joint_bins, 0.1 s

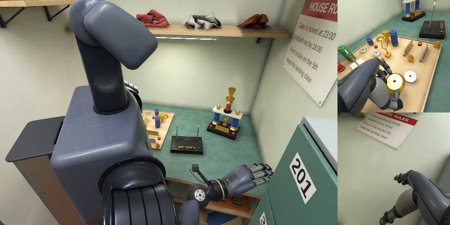R joints -11 13 -38 128 -70 -45 63, 469 -83 1070, 84 -2 -54, 54 -2 84, 96, tips 15 -12 123, 21 106 124, 4 106 125, -13 107 122, -28 104 102. L joints -38 21 80 69 86 -87 -57, 46 615 857, 15 -41 -90, -94 -35 0, 30, tips 17 -16 108, 16 -77 108, 6 -45 63, -10 -41 57, -22 -41 51. Torso joints 811. Base. Camera 78 -361 1602, 24 80 -55, 96 -29 -1

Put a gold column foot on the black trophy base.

128 128 128 128 128 128 128 255 128 128 128 128 128 128 128 128 128 128 128 128 128 128 128 125 126 130 138 129 126 137 38 128 128 128 128 128 128 128 128 128 128 128 128 128 128 128 128 128 128 128
